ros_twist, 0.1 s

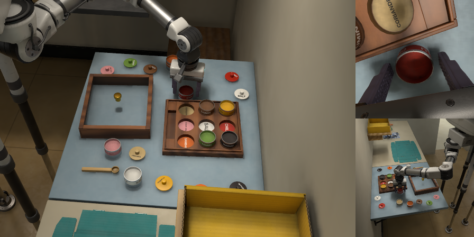R 732 31 34, -1 0 -100, -97 26 1, 70. Base. Camera 573 -955 1026, 9 65 -75, 99 -11 2

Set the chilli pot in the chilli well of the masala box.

twist: {linear: {x: 0.000, y: 0.000, z: 0.000}, angular: {x: 0.00, y: 0.00, z: 0.00}}
gripper: {position: 0.042}
cmd_vel: {linear: {x: 0.000, y: 0.000}, angular: {z: 0.00}}
